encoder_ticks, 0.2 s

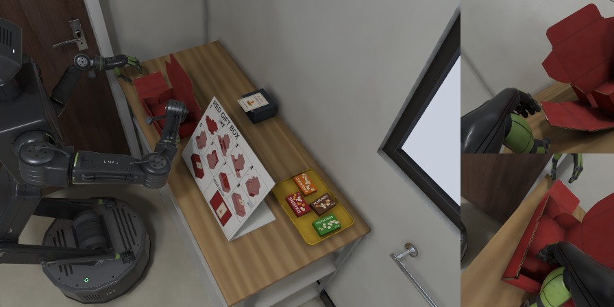R joints 73 21 -86 82 85 -58 -29, 492 6 24, 6 -15 -99, 8 99 -14, 85, tips 14 -3 125, 21 96 125, 4 97 125, -12 97 121, -28 97 106. L joints -8 11 35 124 55 -62 -26, 435 350 86, 55 -18 -82, -83 4 -56, 51, tips 15 -14 124, 21 -78 125, 4 -81 126, -13 -82 122, -27 -83 109. Torso joints 393. Base. Camera 234 -984 1188, 29 54 -79, 90 -44 3
2876,2288,1065,2981,3010,1390,1713,85,14,-3,125,21,96,125,4,97,125,-12,97,121,-28,97,106,1962,2169,2446,3459,2672,1346,1748,51,15,-14,124,21,-78,125,4,-81,126,-13,-82,122,-27,-83,109,393,0,0,2048

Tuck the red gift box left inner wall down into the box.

2876,2281,1055,2974,3005,1382,1715,85,14,-3,125,22,99,125,5,96,125,-12,97,121,-28,98,106,1917,2164,2394,3401,2668,1511,1723,46,15,-16,124,21,-77,125,4,-77,126,-13,-78,122,-27,-79,109,393,0,0,2048
